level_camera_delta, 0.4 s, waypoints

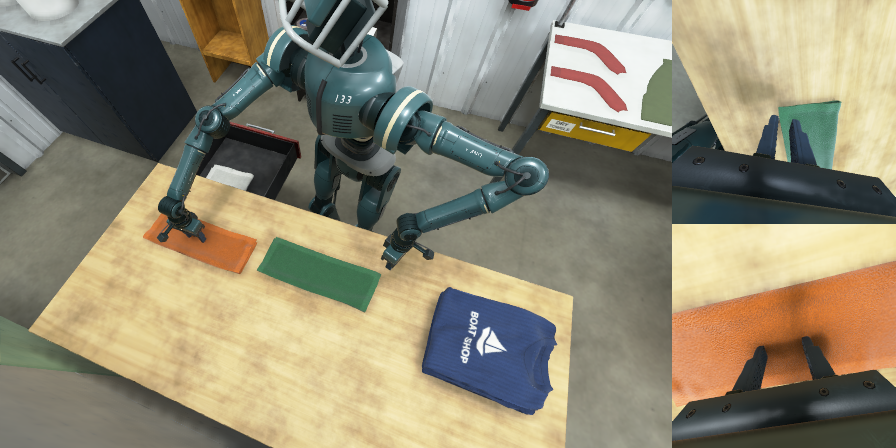R -554 1107 539, -2 100 -2, -94 -1 35, 50. L 153 1015 389, -12 98 -13, -65 -17 -74, 17. Base. Camera 1936, -2 88 47, 100 3 0

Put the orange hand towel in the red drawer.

R500507500 L500500500
